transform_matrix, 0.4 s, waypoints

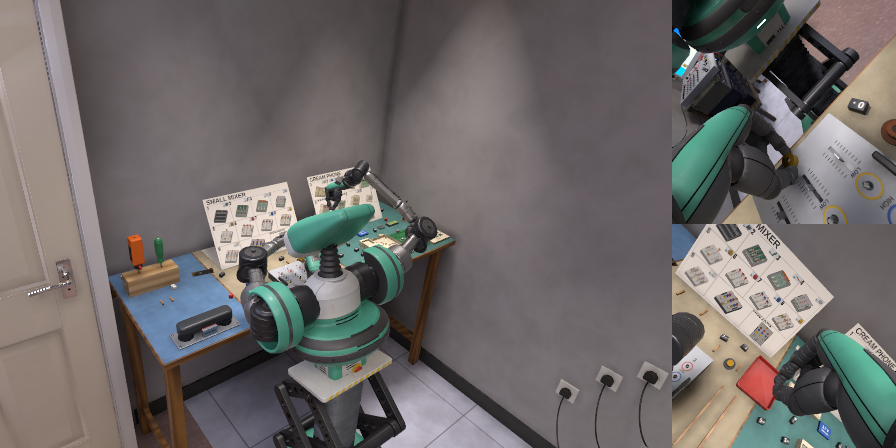R 470 -335 292, 2 1 -100, 98 17 2, 0, tips 15 42 123, 17 53 125, 7 44 68, -10 41 61, -21 41 55. L 352 -161 47, 0 -1 -100, 97 -26 1, 5, tips 15 -33 124, 15 -61 126, 7 -45 62, -11 -43 56, -22 -42 51. Base. Camera -785 764 1065, 66 -60 -45, -63 -77 8
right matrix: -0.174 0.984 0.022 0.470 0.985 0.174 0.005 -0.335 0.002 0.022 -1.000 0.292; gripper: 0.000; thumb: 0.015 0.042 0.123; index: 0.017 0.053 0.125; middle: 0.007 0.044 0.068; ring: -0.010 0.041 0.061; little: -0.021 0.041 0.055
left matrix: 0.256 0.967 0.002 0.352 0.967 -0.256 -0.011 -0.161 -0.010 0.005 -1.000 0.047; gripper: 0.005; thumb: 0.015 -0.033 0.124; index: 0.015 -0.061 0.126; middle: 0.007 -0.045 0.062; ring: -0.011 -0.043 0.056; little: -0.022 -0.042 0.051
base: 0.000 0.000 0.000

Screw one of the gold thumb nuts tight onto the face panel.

right matrix: -0.174 0.985 0.021 0.470 0.985 0.174 0.006 -0.335 0.002 0.022 -1.000 0.292; thumb: 0.015 0.045 0.122; index: 0.018 0.050 0.125; little: -0.021 0.040 0.055
left matrix: 0.255 0.967 -0.001 0.353 0.967 -0.255 -0.005 -0.161 -0.005 0.001 -1.000 0.047; gripper: 0.009; thumb: 0.015 -0.030 0.124; index: 0.015 -0.064 0.126; ring: -0.011 -0.043 0.055; little: -0.022 -0.041 0.052
